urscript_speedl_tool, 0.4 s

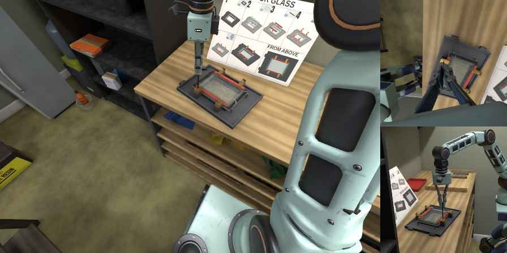R 30 361 473, 1 100 0, 15 0 99, 4. Base. Head 30 58. Camera 1392, 0 85 53, 100 0 0

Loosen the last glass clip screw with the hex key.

speedl(in_tool([-0.001, 0.001, 0.000, 0.00, 0.01, 2.05]), a=5)
rq_move(255)
set_base([0.000, 0.000, 0.000])
set_head([0.00, 0.00])
